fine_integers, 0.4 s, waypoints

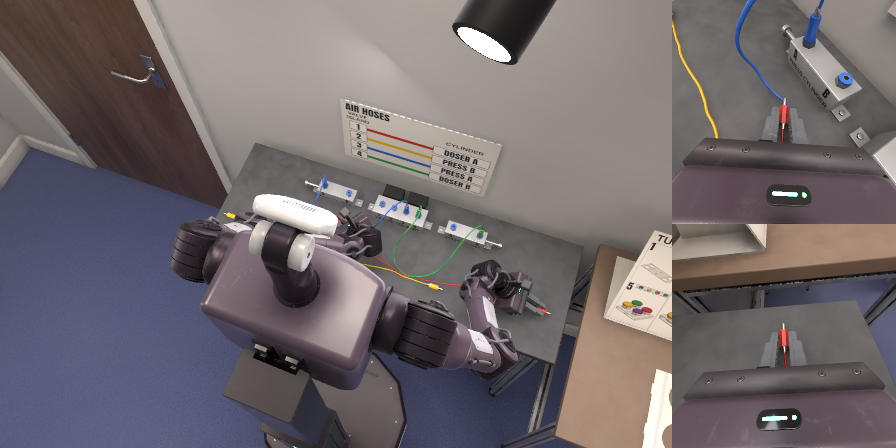R 419 -494 15, 0 -82 -57, -100 -1 0, 13. L 473 134 15, 41 64 -65, 84 -54 0, 13. Base. Camera -203 -240 1642, 37 21 -90, 38 -92 -6
41869,-49380,1510,16506,-16374,8567,1254,47308,13383,1539,-22252,-12222,-10245,1263,0,0,0

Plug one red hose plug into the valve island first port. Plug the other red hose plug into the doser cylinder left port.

43088,-44551,5753,18030,-19129,12265,0,48022,10809,5774,-22907,-16333,-12481,0,7,-1,1
